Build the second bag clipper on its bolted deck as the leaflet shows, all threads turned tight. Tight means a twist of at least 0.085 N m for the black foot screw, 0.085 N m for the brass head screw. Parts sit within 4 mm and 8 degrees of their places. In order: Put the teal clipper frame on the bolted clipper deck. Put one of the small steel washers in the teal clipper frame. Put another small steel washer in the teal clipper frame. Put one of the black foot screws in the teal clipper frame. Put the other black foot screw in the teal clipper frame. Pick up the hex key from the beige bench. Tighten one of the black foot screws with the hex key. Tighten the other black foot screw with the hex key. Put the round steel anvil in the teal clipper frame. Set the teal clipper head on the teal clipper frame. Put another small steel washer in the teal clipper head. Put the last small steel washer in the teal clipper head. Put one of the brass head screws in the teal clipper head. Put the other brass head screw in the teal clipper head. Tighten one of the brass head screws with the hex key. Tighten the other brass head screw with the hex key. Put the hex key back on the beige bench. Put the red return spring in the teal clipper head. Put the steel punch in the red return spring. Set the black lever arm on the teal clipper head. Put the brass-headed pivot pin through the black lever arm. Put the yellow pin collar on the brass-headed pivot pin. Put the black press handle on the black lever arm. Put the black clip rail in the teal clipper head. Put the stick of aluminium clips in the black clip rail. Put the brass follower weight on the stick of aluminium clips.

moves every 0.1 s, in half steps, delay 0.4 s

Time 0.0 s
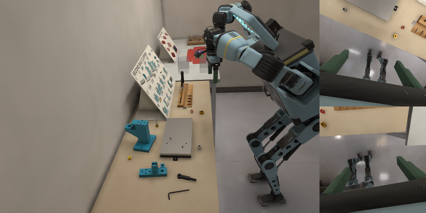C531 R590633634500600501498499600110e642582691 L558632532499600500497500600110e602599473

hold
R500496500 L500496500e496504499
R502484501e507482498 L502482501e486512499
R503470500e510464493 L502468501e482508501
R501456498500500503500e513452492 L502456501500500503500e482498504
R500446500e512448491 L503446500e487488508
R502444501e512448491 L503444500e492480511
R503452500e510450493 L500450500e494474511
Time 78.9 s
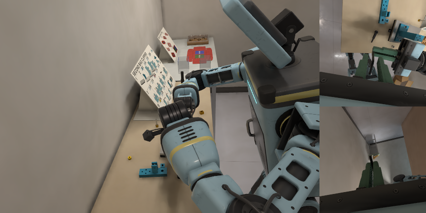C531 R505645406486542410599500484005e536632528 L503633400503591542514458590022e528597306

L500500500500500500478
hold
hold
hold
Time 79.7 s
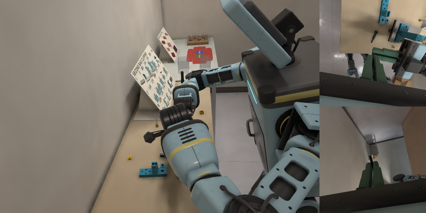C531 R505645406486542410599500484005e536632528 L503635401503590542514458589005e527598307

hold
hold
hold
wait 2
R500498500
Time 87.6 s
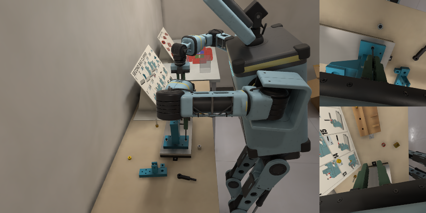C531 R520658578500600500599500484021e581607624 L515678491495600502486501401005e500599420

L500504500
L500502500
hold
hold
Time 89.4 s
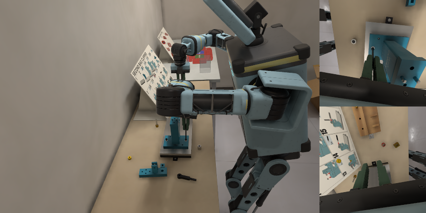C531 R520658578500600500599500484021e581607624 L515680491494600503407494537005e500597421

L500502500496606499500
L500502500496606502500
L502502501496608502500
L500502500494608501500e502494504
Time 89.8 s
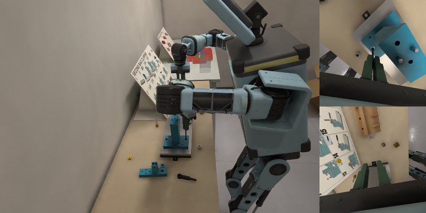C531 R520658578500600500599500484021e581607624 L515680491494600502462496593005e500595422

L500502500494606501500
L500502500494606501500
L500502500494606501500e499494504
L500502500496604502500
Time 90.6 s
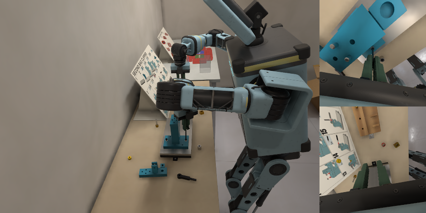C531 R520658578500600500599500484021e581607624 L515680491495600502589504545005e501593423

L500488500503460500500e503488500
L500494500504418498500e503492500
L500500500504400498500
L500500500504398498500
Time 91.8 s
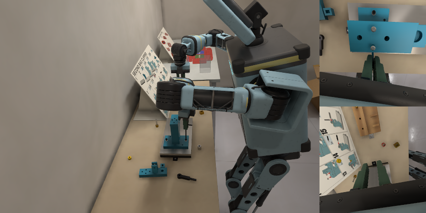C531 R520658578500600500599500484021e581607624 L515678491495600502524499597005e501592422

L500500500504398501500
L500500500504396501500
L501502498504396498500
L500500500506396499500
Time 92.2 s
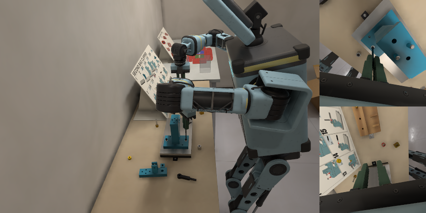C531 R520658578500600500599500484021e581607624 L515678491495600503449495586005e500594422

L500500500506396499500e500500500
L500500500506396499500
L500498500504396498500
L500500500504396498500
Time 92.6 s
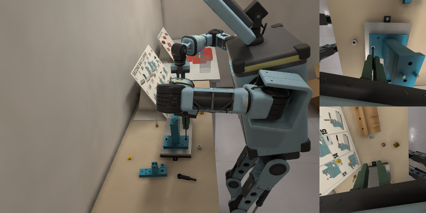C531 R519658578500600500599500484021e581607624 L515678491495600502404494526005e500594421

L500500500506396499500e500502500
L500500500506396499500
L500500500504396498500
L500500500504396498500
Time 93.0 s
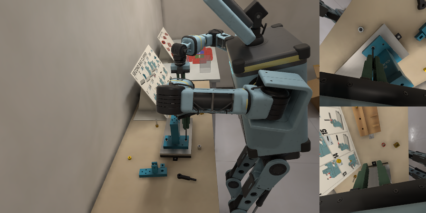C531 R520658578500600500599500484021e581607624 L515678491495600503413497451005e500595421

L500500500503396500500
L500500500504400501500e500502500
L500500500506410499500
L500500500504426498500
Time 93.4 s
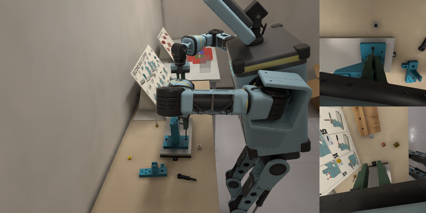C531 R520658578500600500599500484021e581607624 L515678491495600503463501407005e500596420

L500504500501456498500
L500508500500484500500
L500510500
L500508500
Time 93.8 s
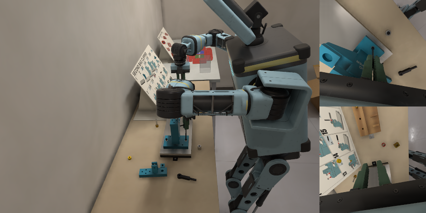C531 R520658578499600500599501484021e581607624 L515678491495600503541505409005e500598420

hold
hold
L500502500497544500500e499492504
L500502500496586502500
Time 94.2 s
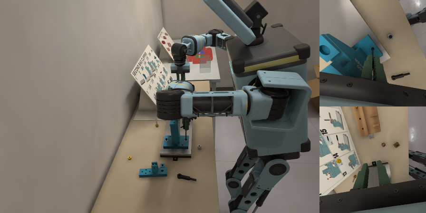C531 R519658578500600500599500484021e581607624 L515680491495600503552505415005e500599420

L500502500496604502500
L500502500494606501500e502490504
L500502500494606501500
L500502500494606501500
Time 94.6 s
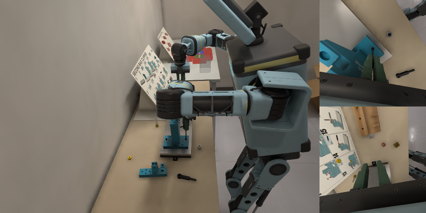C531 R520658578500600500599500484021e581607624 L515680491495600502533504406005e500599420

L500502500496604499500e500492503
L500502500496604499500
L500502500496604502500
L500502500496604502500
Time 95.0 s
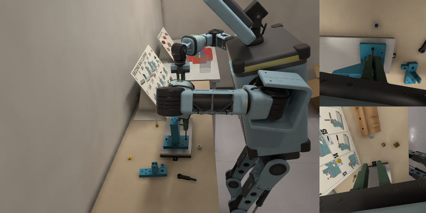C531 R520658578499600500599500484021e581607624 L515680491494600502457500410005e500597421

L500502500496604499500e500492503
L500502500496606499500
L500502500496606502500
L500502500496604502500e502494504
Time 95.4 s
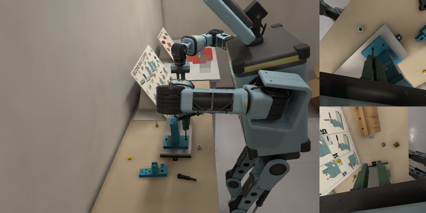C531 R520658578500600500599500484021e581607624 L515680491494600502406495466005e500595422

L500502500494604501500
L500502500494604501500
L500502500494606501500e500496503
L500502500496604499500
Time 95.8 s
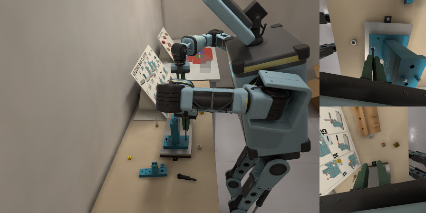C531 R520658578500600500599500484021e581607624 L515680491494600503410494543005e500594422

L500502500496604499500
L500502500496604502500e502494504
L500502500496606502500
L500502500494606501500
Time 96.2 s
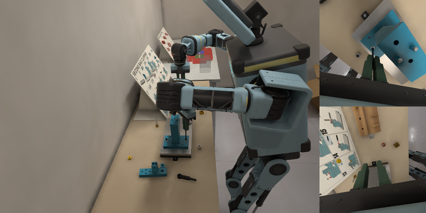C531 R520658578500600500599500484021e581607624 L515680491495600502466496594005e500593423

L500502500494604501500e502496504
L500502500494604501500
L500502500494604501500
L500502500496602502500e500496503
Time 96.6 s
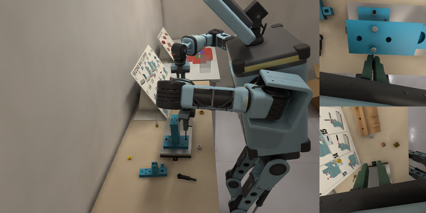C531 R520658578499600500599501484021e581607624 L515680491494600503533499594005e501592423

L500502500496588502500
L500502500497568500500
L500496500497538500500
L500488500500506500500
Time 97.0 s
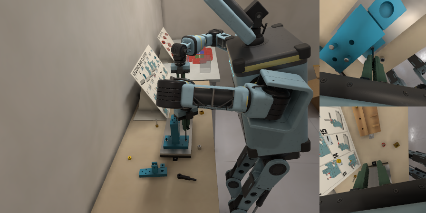C531 R520658578500600500599500484021e581607624 L515680491495600502590504544005e501591423

L500488500503458500500
L500494500504418498500e501496498
L500500500504400498500
L500500500506396499500
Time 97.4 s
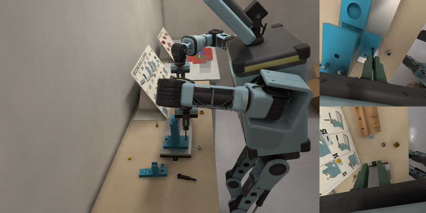C531 R519658578500600500599500484021e581607624 L515680491495600502600506495005e501591424

L500500500506396499500
L500500500504396498500e499500502
L500500500504396498500
L500500500506396499500
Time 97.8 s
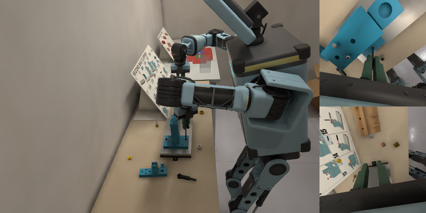C531 R520658578499600500599501484021e581607624 L515678491495600502585503552005e501590423

L500498500506396499500
L500502500504398498500e500500503
L500502500504396498500
L500500500504396501500
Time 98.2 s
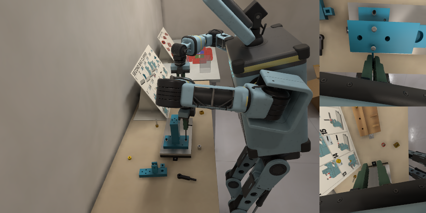C531 R520658578500600500599500484021e581607624 L515679491495600503524499597005e501590423

L500500500506396499500
L500500500504396498500
L500500500504396498500e502500501
L502500501506396499500
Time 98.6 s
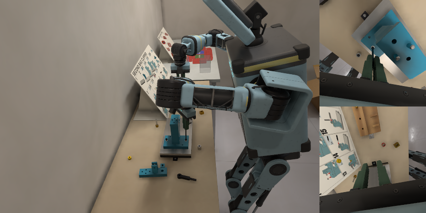C531 R520658578500600500599500484021e581607624 L515679491495600503458496591005e501591423

L502500501506396499500
R500502500 L501502498504396498500
L498500499504396498500e499498502
L500498500506396499500
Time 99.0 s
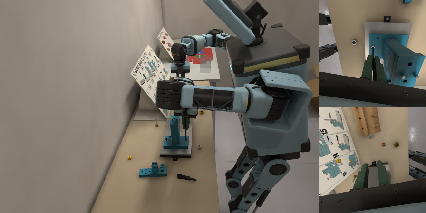C531 R519658578500600500599500484021e581607624 L515679491495600502407495535005e501592422

L502500501504396501500
L500498500503396500500
L500500500504396498500
L500500500506396499500e501502498
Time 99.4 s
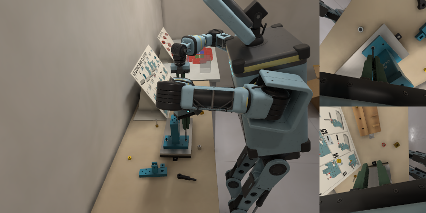C531 R519658578500600500599500484021e581607624 L515679491495600503413497451005e501592422

L500500500506396499500
L500500500506400499500
L498502499504410498500
L498500499503424500500e499500502
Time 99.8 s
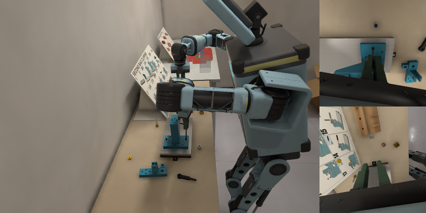C531 R519658578500600500599500484021e581607624 L515679491495600503472501404005e500593422

L500504500501456498500
L502508501500486500500
L500508500500498500500
L500508500
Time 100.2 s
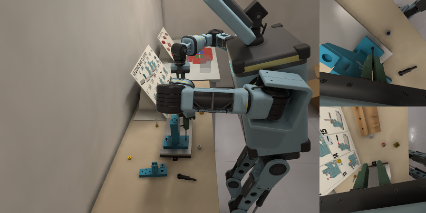C531 R519658578500600500599500484021e581607624 L515679491495600503541505409005e500594421

L500506500
hold
hold
L500502500497544500500
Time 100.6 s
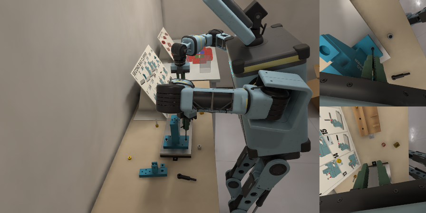C531 R519658578499600500599501484021e581607624 L515680491494600503552505415005e500594422

L500502500497586500500
L500502500496604502500e503492502
L500502500496606502500
L500502500494606501500
L500502500494604501500e499494504
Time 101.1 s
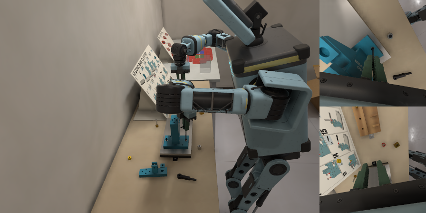C531 R519658578500600500599500484021e581607624 L515680491494600502542505409005e500595422

L500502500494606501500
L500502500496606502500
L500502500496604502500e502494501
L500502500494604501500
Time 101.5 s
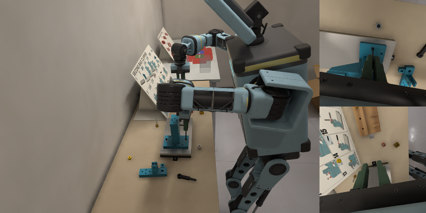C531 R519658578499600500599501484021e581607624 L515680491495600503475501403005e501594422

L500502500494604501500
L500502500496604499500e500496503
L500502500496606499500
L500502500496604502500
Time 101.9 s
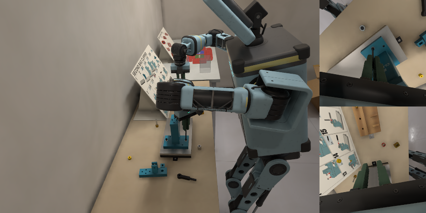C531 R519658578500600500599500484021e581607624 L515680491494600503414497449005e501592423

L500502500496604502500e500496503
L500502500494604501500
L500502500494606501500
L500502500494606501500e502496501
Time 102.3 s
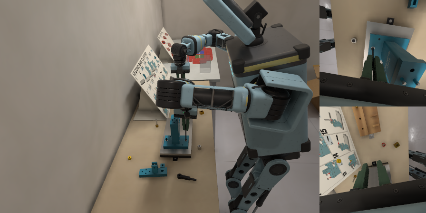C531 R519658578500600500599500484021e581607624 L515680491495600502406495533005e501591423

L500502500496606499500
L500502500496604499500
L500502500496604502500e500496503
L500502500496606502500
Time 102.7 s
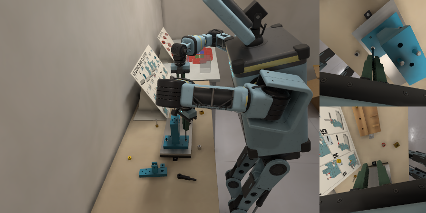C531 R519658578500600500599500484021e581607624 L515680491494600502448495585005e501591424

L500502500494604501500
L500502500494604501500e502496504
L500502500496604502500
L500502500496602502500
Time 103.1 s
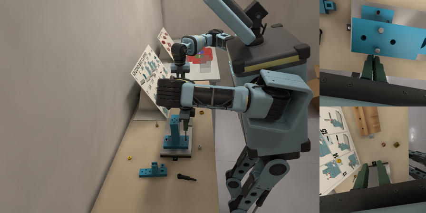C531 R519658578500600500599500484021e581607624 L515680491495600503533499594005e501590424

L500502500496588502500
L500502500497568500500e500496503
L500496500497538500500
L502488501500506500500
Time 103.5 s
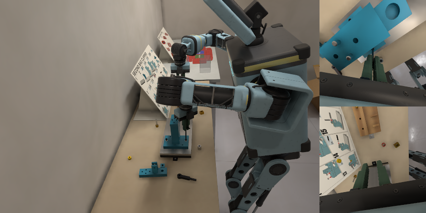C531 R519658578499600500599501484021e581607624 L515680491495600502585503553005e501589424

L502488501503458500500
L500494500503418500500
L498500499504400498500
L500500500506396499500e500498500
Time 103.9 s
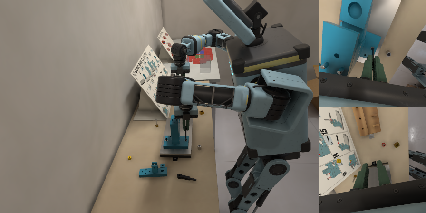C531 R519659578500600500599500484021e581607624 L515680491495600503600505495005e501589425

L500500500506396499500
L500500500504398498500
L500500500504396498500e500500500
L500500500506396499500
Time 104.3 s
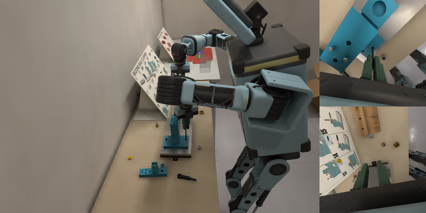C531 R519658578499600500599501484021e581607624 L515679491494600502594504535005e501589424

L500500500506396499500
L500500500504396498500e500500500
L500500500504396498500
L500500500506396499500
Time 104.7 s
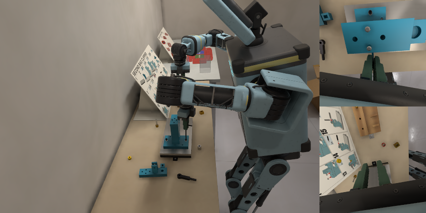C531 R519658578499600500599500484021e581607624 L515679491495600502534500594005e501589424

L500500500506396499500
L500500500506396499500e502498501
L500500500504396498500
L500500500504398498500
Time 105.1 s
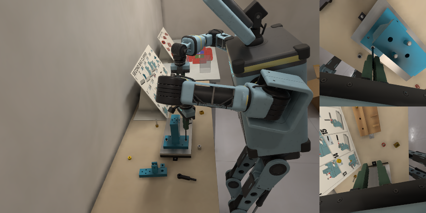C531 R519658578499600500599500484021e581607624 L515679491495600502467496594005e501589424

L500502500504398498500
L500500500504396501500e500498503
L500500500504396501500
L500500500506398499500
